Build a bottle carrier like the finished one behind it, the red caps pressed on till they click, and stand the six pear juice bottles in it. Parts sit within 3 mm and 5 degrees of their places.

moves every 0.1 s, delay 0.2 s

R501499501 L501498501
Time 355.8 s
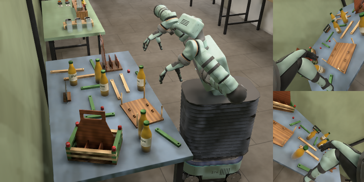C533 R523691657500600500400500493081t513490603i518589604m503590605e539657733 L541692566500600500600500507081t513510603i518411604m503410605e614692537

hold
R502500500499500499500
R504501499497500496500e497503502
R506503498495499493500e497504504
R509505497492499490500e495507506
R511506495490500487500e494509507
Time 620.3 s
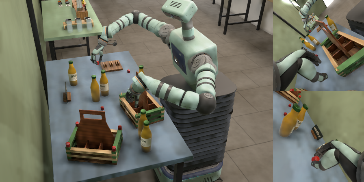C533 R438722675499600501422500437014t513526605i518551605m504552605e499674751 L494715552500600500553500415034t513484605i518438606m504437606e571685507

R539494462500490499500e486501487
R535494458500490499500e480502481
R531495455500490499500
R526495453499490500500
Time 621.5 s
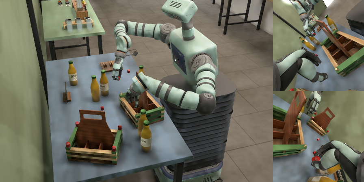C533 R472718617500600501457501410013t513526604i518551605m504553605e476677714 L494715551500600500553500415034t513484605i518438606m504437606e571685507

R507505476499495500500
R506508483499496500500
R503505492
R501501499
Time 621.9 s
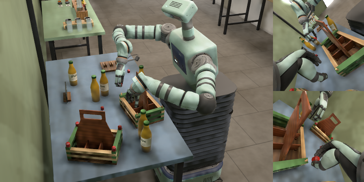C533 R476721602500600501465501406013t513526604i518551605m504553605e473681697 L494715551500600500553500415034t513484605i518438606m504437606e571684507

hold
hold
hold
hold
hold
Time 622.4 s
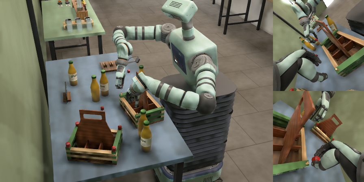C533 R476721602500600500465500406013t513526604i518551605m504553605e473681697 L494715551500600500553500415034t513484605i518438606m504437606e571684507

R500499502
hold
R500498502
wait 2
R501496501 L501495501
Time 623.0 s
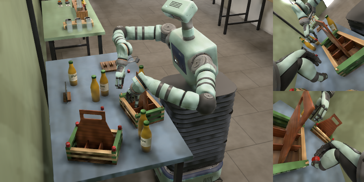C533 R476721602500600500465500406013t513526604i518551605m504553605e473681697 L494715551500600500553500415034t513484605i518438606m504437606e571685507

R502489501500499501500e503489500 L502488501500500501500e499494502
R502480502e507479501 L502480502e501486503
R502473502e509473501 L503474502e500480504
R503471502e508473501 L503472502e498479504
R501476501e507477500 L501475501e497482504
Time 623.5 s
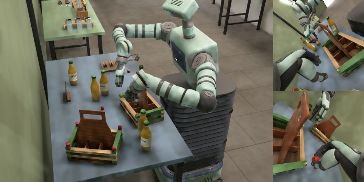C533 R476716602499600500466500406013t513526604i518551605m504553605e475676698 L494711551500600500553501415034t513484605i518438606m504437606e572681508

R499481501e507481500 L499480501e498485504
R499482501e507482500 L499482501e498484504
R500481501e507482500 L500481501e499483504
R501481501e507481500 L501480501e499483504
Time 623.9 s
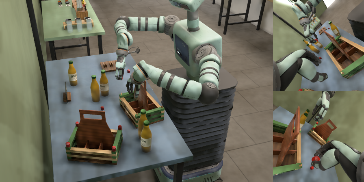C533 R476706602499600500466500406013t513526604i518551605m504553605e478665698 L494700552500600500553501415034t513484605i518438606m504437606e572672509

R501480501e507480500 L501480501e498483504
R501484501e506484500 L500485501e498485504
R500492501e505491499 L499492501e498490504
R499498501500500499500 L499497501e498497502
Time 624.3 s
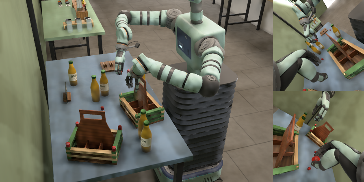C533 R476698602499600500466500406013t513526604i518551605m504553605e481655698 L494692551500600500553500415034t513484605i518438606m504437606e573664511

hold
hold
hold
hold
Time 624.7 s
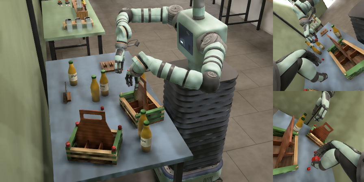C533 R476697602500600501466501406013t513526604i518551605m504553605e482654698 L494691551500600500553500415034t513484605i518438606m504437606e572661512

hold
hold
hold
hold
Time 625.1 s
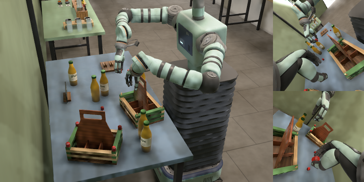C533 R476696602500600501466501406013t513526604i518551605m504553605e482653698 L494690551500600500553500415034t513484605i518438606m504437606e573661512

hold
hold
hold
R502503502
R502510502
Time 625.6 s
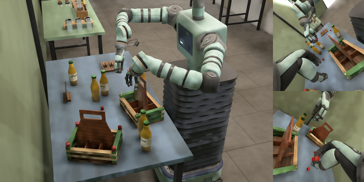C533 R476696602500600501466501406013t513526604i518551605m504553605e482653698 L494690551500600500553500415034t513484605i518438606m504437606e573661512

R502521502
R501532502
R501537501
R501536501
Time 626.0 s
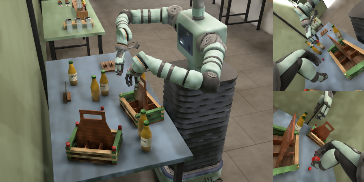C533 R476702602500600501466501406013t513526604i518551605m504553605e482657698 L494690551500600500553500415034t513484605i518438606m504437606e573661512

R501532502
R501527502
R501522501
R501517501
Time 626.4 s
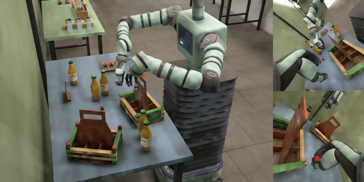C533 R476718602500600501466501406013t513526604i518551605m504553605e483667698 L494690551500600500553500415034t513484605i518438606m504437606e573661512

R501509501
hold
hold
hold
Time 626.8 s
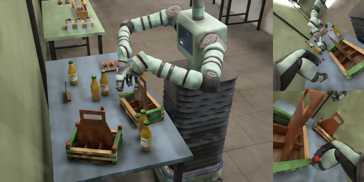C533 R476726602500600501466501406013t513526604i518551605m504553605e484673697 L494690551500600500553500415034t513484605i518438606m504437606e573661512

hold
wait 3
R501499502499500503500
R502501501498500505500
R502502501499500505500
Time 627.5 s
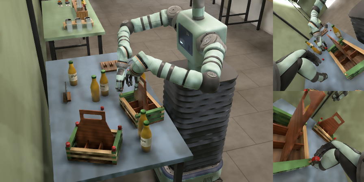C533 R476726602499600500466500406013t513526604i518551605m504553605e484673698 L494690551500600500553500415034t513484605i518438606m504437606e573661512

R503502501499500504500
R502506501
R501509501500500501500
R500506502
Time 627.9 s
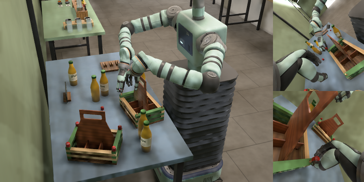C533 R477728602493600498466496406013t513526604i518551605m504553605e485675698 L494690551500600500553500415034t513484605i518438606m504437606e573661512

hold
R501499501
hold
hold
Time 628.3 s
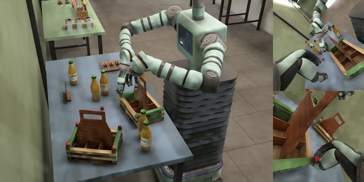C533 R477730602492600499467496406013t513526604i518551605m504553605e485677698 L494690551500600500553500415034t513484605i518438606m504437606e573661512

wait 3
R501501501t500501500i500501500
R501503501t499500500i500499500
Rt500499500i500501500m500501500
Rt500498500i500502500m500502500
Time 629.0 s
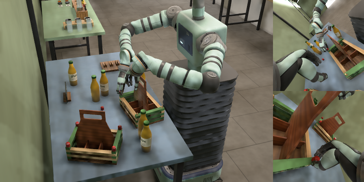C533 R477731602493600499466496406014t513526604i518552605m504553605e486677698 L494690551500600500553500415034t513484605i518438606m504437606e573661512

R501497501t500498500i500503500m500503500
R500495501t500497500i500503500m500504500
R499488502500500496500t500497500i500503500
R499483502501500492500
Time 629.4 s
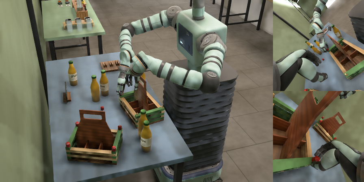C533 R477731602493600499466496406017t512524605i519553605m504554605e486677698 L494690551500600500553500415034t513484605i518438606m504437606e573661512

R500487501i499502500
R500494501500501498500
hold
R501499502500500500500
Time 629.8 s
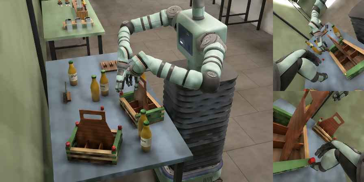C533 R477727602500600500466500406023t512521605i518556605m504557605e485673698 L494690551500600500553500415034t513484605i518438606m504437606e573661512

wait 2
R501498501t501506500i500497500m500496500
R501497501
Ri500497500m500496500
R500499501t500505500i500497500m500495500
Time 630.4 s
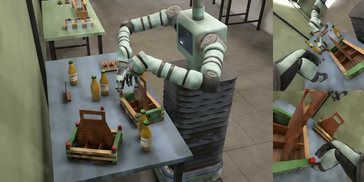C533 R477726602500600500466500406022t512522605i518557605m504557605e485673698 L494690551500600500553500415034t513484605i518438606m504437606e573661512

Rt500505500i500497500
R501500501t500505500i500497500m500495500
R501501501t500505500i500496500m500495500
R501502501t500505500m500495500
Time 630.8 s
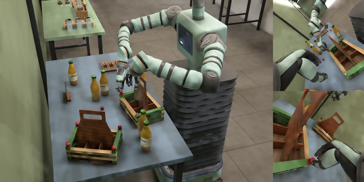C533 R476726602500600500466500406009t513530605i518552605m504551605e485673698 L494690551500600500553500415034t513484605i518438606m504437606e573661512

R501505502t500505500i500496500m500495500
R501508502i500496500m500495500
R501511502
R501513502i500496500
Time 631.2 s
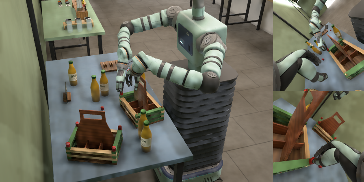C533 R476728602500600500466500406001t513534605i518549605m503546605e485674698 L494690551500600500553500415034t513484605i518438606m504437606e573661512

R501514502i500496500
Rm500498499
R501514502t500510496i500497498m500497498
Rt500510497
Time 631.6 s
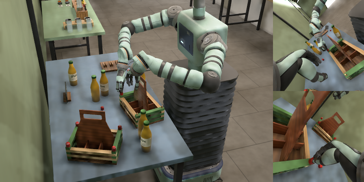C533 R476728602499600499466499406000t513534605i518545605m503545606e485675697 L494690552499600500553500415034t513484605i518438606m504437606e572661512

R501512502 L499499500
R500505501t500502499i500502500m501501500
R500496501t500490500i500510501m501508500
R498487500500502500500t500484500i500513500m500511500
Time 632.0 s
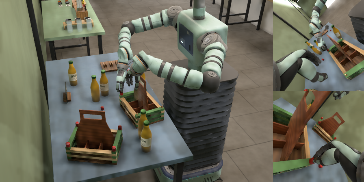C533 R477728602499600499466499406000t512535605i518545605m503547605e485675697 L494690552499600500553500415034t513484605i518438606m504437606e572661512

R494482499500505500500t500482500i500514500m500514500
R486489498500509500500t500487500
R477501495500513500500
R470510493499515500500
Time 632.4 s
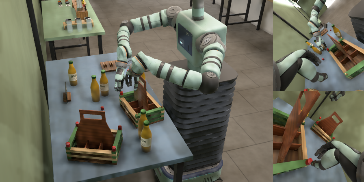C533 R475724601500600500463500407021t513523605i518557605m503557605e484672697 L493691551500600500553500415034t513484605i518438606m504437606e572661512

R467516492499516501500i500501500
R468519492500517501500
R470520492500517501500
R474520494500515501500
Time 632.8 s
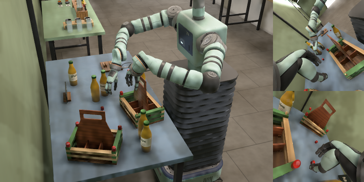C533 R462728598500600499444500417033t513517605i518562605m503562605e485674691 L494690551500600500553500415034t513484605i518438606m504437606e573661512

R480519496500513501500
R487518497500511501500
R493516499499508501500
R497509501
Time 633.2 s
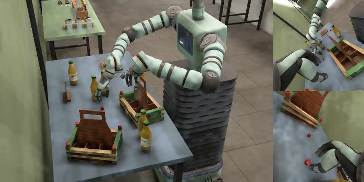C533 R451737595500600500426500432033t513516605i518562605m503562605e488679682 L494690551500600500553500415034t513484605i518438606m504437606e573661512

R500502501500501500500
hold
hold
hold
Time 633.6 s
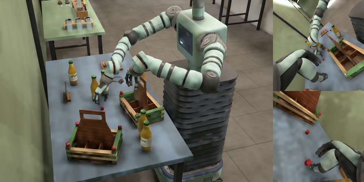C533 R448742594500600500422500438033t513516605i518562605m503562605e490681679 L494690551500600500553500415034t513484605i518438606m504437606e573661512

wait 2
R501507502
R501515502
R501517502e504506494
R501517501
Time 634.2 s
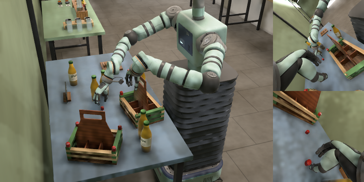C533 R448743595500600500422500438033t513516605i518562605m503562605e490682678 L494690551500600500553500415034t513484605i518438606m504437606e573661512

R501512501
R501508502
hold
hold
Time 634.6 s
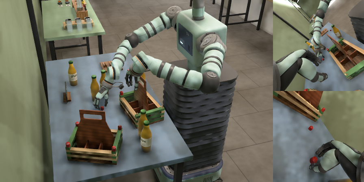C533 R448751595500600500422500438033t513516605i518562605m503562605e492685676 L494690551500600500553500415034t513484605i518438606m504437606e573661512

R501498501
hold
Rt501508500i500496501m500495501
Rt501510500m500496501
Rm500495501
Ri500495500m500494500
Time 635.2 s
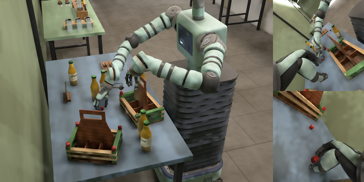C533 R448752595500600500422500438032t513517605i518562605m503561605e492686676 L494690551500600500553500415034t513484605i518438606m504437606e573661512

Ri500494499m500494499
hold
hold
Ri500497500
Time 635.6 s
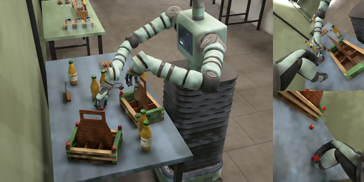C533 R448752595500600500422500438017t514526605i518556606m503554606e492686676 L494690551500600500553500415034t513484605i518438606m504437606e573661512

Rt500502499i499496500
Ri499496500
Ri499495499
Rt500503499
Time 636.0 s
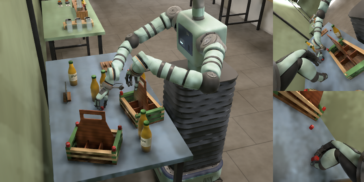C533 R448752595500600500422500438015t513525605i518553606m503552605e492686676 L494690551500600500553500415034t513484605i518438606m504437606e573661512

Rt500504499i500497499
R501497501
R501489501
R502480502
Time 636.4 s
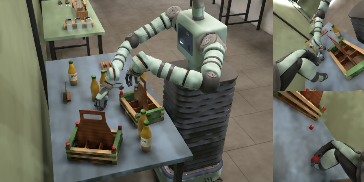C533 R448752595500600500422500438015t513525604i517552606m503552605e492686676 L494690551500600500553500415034t513484605i518438606m504437606e573661512

R505470505500499500500
R508463510500498500500
R515462518500497500500
R522466526500497500500e489483536
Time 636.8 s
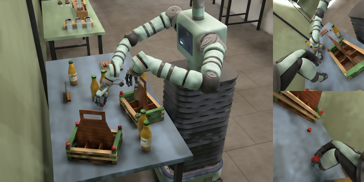C533 R449745595500600500422500437014t513525604i517552606m503552605e490682679 L494690551500600500553500415034t513484605i518438606m504437606e573661512

R529475533500497500500e492486540
R534484536500497499500
R538489535500497499500
R541490530501497499500
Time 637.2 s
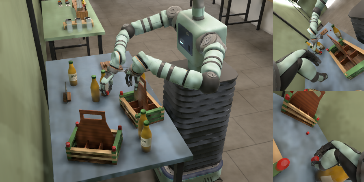C533 R460730607499600499425499434014t513526604i517552606m503552605e485675699 L494690551500600500553500415034t513484605i518438606m504437606e573661512

R545490524501497499500
R547490517
R549491509501498499500
R549492502501497499500
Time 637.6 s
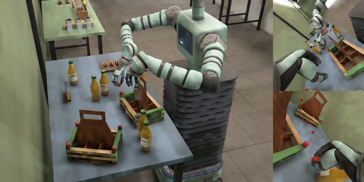C533 R475726618499600499428499431014t513526604i517552606m503552605e486674709 L494690551500600500553500415034t513484605i518438606m504437606e573661512

R545493497500497499500e498500485
R541494496500497499500
R536497496
R529502497500498500500
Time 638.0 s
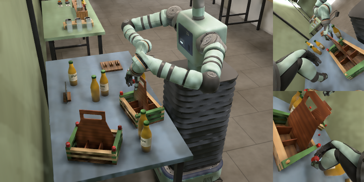C533 R495723619499600499430499429014t513526604i517552606m503552605e485675707 L494690551500600500553500415034t513484605i518438606m504437606e573661512

R520507498
R512510500
R506507501
hold
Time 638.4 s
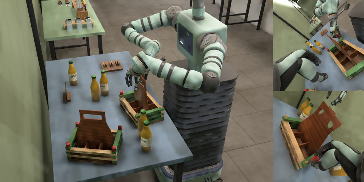C533 R508724617499600499432499427014t513526604i517552606m503552605e486678700 L494690551500600500553500415034t513484605i518438606m504437606e572661512

hold
hold
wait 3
R501500501499500501500
R502501501498500503500
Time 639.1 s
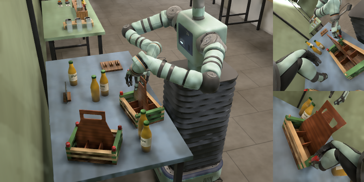C533 R509726617500600499432499426014t513526604i517552606m503552605e486680699 L494690551500600500553500415034t513484605i518438606m504437606e573661512

R502502501497500503500
R501502501497500503500
R501505502
R501508502
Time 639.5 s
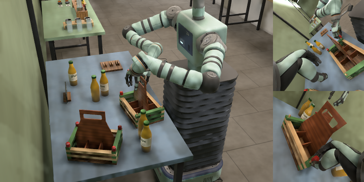C533 R509727617496600496432495427014t513526604i517552606m503552605e487681700 L494690551500600500553500415034t513484605i518438606m504437606e573661512

R501506501
hold
hold
hold
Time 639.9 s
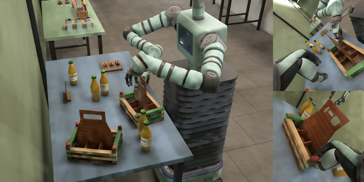C533 R509730617495600496432493427014t513526604i517552606m503552605e488684700 L494690551500600500553500415034t513484605i518438606m504437606e573661512

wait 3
R500501501t500501500i500500499
R500503501500500501500t499500500i500499500
R501502502t500499500i500501500m500501500
Rt500498500i500502500m500502500
R501497501t500497500i500503500m500503500
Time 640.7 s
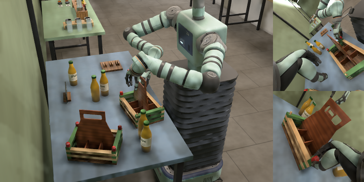C533 R509731617494600496432493427015t512525605i517553606m503552605e488685700 L494690551500600500553500415034t513484605i518438606m504437606e573661512

R500495501500500499500t500497500i500503500m500504500
R500489500502499497500i500504500m500504500
R501484500504499495500
R501487501503500496500
